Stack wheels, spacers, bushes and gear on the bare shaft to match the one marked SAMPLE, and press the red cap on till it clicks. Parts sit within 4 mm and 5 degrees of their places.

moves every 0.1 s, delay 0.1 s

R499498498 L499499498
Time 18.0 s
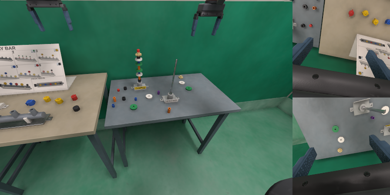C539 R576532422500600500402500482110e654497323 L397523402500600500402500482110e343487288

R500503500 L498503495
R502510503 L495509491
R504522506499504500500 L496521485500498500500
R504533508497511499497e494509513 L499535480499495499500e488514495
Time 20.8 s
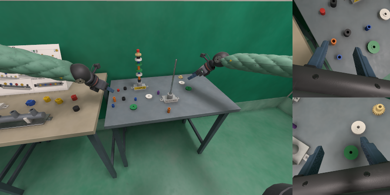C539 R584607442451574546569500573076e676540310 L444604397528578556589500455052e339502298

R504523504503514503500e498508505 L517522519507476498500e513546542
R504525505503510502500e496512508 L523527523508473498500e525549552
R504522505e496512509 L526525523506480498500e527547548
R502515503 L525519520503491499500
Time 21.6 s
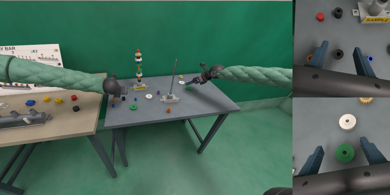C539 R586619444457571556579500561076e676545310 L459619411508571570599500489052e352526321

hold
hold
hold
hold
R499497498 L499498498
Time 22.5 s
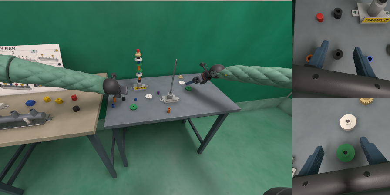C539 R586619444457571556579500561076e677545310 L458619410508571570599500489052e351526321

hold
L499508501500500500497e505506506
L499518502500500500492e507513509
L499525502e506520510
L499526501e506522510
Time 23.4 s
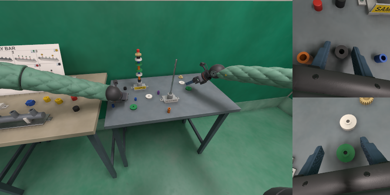C539 R586619444457571556579500561076e677545310 L458632411508571570599500489044e353534324

hold
L500498499500500500468
hold
hold
L499499499
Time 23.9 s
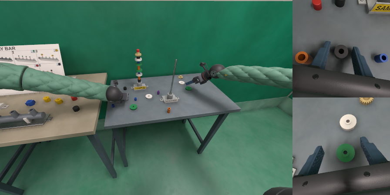C539 R586619444457571556579500561076e676545310 L458632412507571570599500489027e353534324

hold
hold
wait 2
L502491498
L507480498
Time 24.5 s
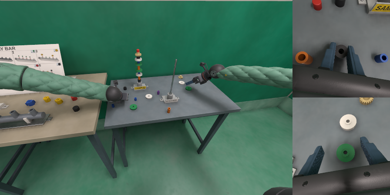C539 R586619444457571556579500561076e676545310 L458632412507571570599500489023e353534324

L516466497500503500500e510480504
L525457496500506500500e515470505
L532452496500511500500e514467503
L535453495500515500500e515468502
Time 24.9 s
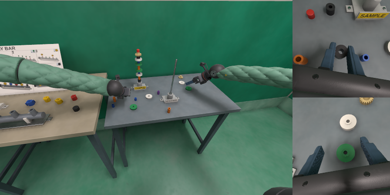C539 R586619444457571556579500561076e677545310 L467617411512571570599500483023e357522325

L535456495500518500500e514468500
L537457494500520499500e516468500
L537459494500520499500e520467501
L537461495500520500500e522466501
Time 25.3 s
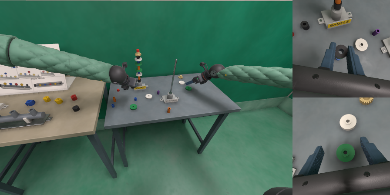C539 R586618444457571556579500561076e676545310 L483599409530571564590500457023e362507323

L536463495500520500500e524467501
L536463495500520499500e526465500
L537464494500520499500e530467502
L538463495500520500500e527478505
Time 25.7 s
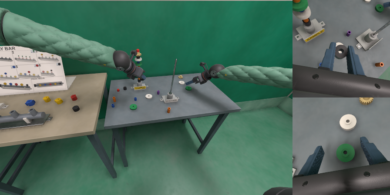C539 R586619444457571556579500561076e676545310 L499584407548571552574500433023e372491322

L539463495500519500500e517501511
L541462495500519500500
L542463495500518499500
L543463496500517499500
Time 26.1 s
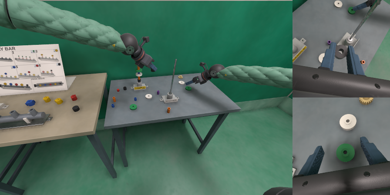C539 R586618444457571556579500561076e676545311 L516568406560571537552500415023e377494327

L538468497500512499500
L532474498500506499500
L523481498
L513488499
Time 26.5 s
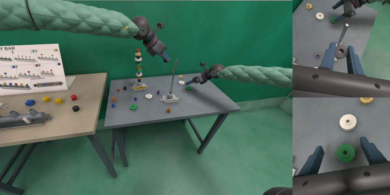C539 R586619444457571556579500561076e676545310 L532556405565571527539500408023e385498332

L505493499
hold
hold
L499499499
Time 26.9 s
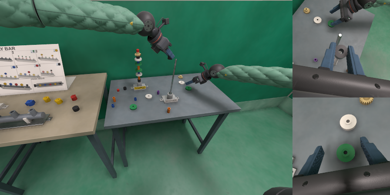C539 R585618444457571556579500561076e676545310 L534554405565571527539500408023e386497333

hold
hold
L502498500
L506497503e513503508
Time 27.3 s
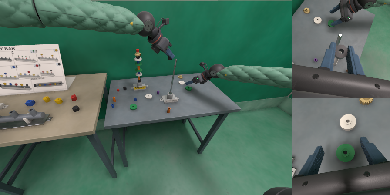C539 R586618444457571556579500561076e676545310 L535554406565571528539500408023e386497333

L512498506e519504511
L517498508e522508513
L518500508
L515500507
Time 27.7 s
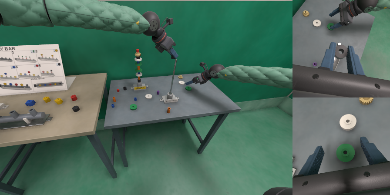C539 R586619444457571556579500561076e676545310 L541554409565571527539500408023e393497336

L510500504
L505500502
hold
hold
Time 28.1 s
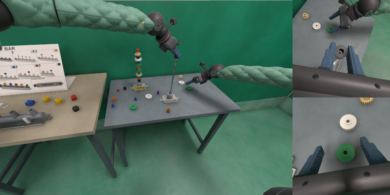C539 R585618444457571556579500561076e676545310 L544555411565571528539500408023e397498338

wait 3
L500498499
hold
hold
L499498498
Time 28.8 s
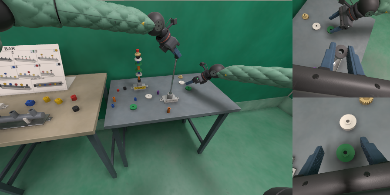C539 R585618444457571556579500561076e676545310 L544555411565571528539500408023e397498338

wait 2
L499500499
L498501499
L498502498
L499503498
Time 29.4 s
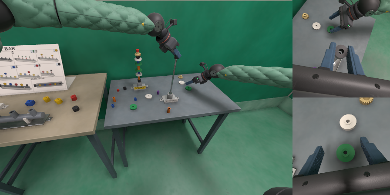C539 R585618444457571556579500561076e676545310 L544556411565571528539500408023e396498338

L500504498
L500504499
hold
hold
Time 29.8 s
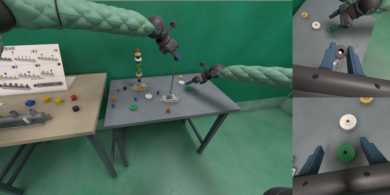C539 R585618444457571556579500561076e676545310 L544558411565571527539500408023e397499338

L498498498
hold
hold
hold
L500507499
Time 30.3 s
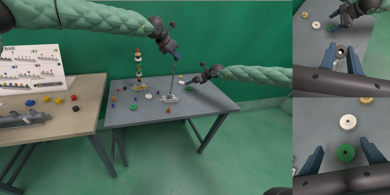C539 R585618444457571556579500561076e676545310 L544558411565571528539500408023e396499338

L500517499
L499533498
L499544498
L499551499e510523513
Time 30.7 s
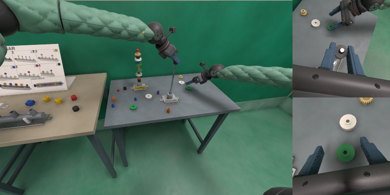C539 R585618444457571556579500561076e676545310 L544568411565571527539500408023e397504341

L499553499e512523513
L499554498e512527514
L499554498
L499553498
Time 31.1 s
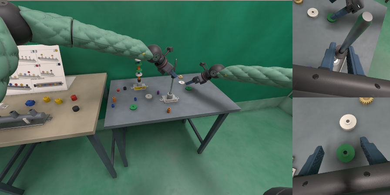C539 R585619444457571556579500561076e676545310 L544592411565571527539499408023e401511345

L499548498
L500539498
L500530498e512520509
L499520498
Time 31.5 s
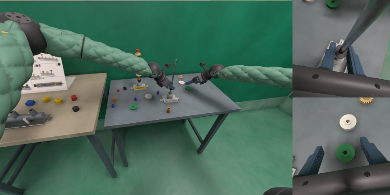C539 R585619444457571556579500561076e676545310 L544612411565571527539499408023e405517348

L499511498501500500514
hold
L500500499
hold
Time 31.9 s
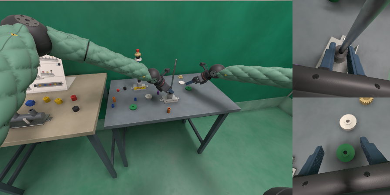C539 R585619444457571556579500561076e676545310 L544617411565570528539500408037e406518348

hold
L499498498
hold
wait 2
L492494495
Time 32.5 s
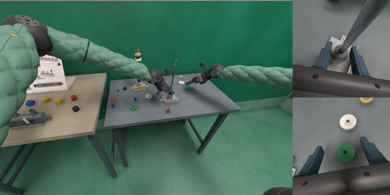C539 R585619444457571556579500561076e676545310 L544617411565571528539500408037e406518348

L484489489500500500503
L475484476
L473484463500500500507
L483493452e477497491
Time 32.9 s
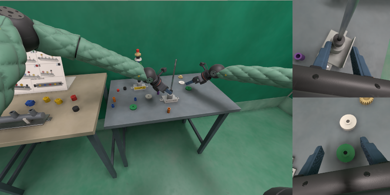C539 R585619443457571556579500561076e676545310 L535612402565570528539500408044e398509343

L498505447e478527501
L506516452e486543508
L509518461e496538509
L508516472
